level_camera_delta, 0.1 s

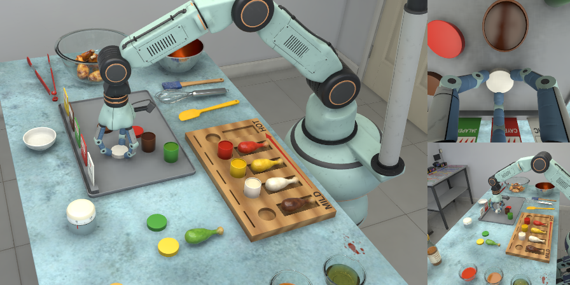R -194 853 1063, 0 100 0, -11 0 -99, 39, tips 0 -26 146, 24 16 146, -23 14 146. Base. Camera 871, 4 61 79, 100 -7 0

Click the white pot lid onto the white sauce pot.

R506478498500500500485t500533481i460476470m538478472 B500500500
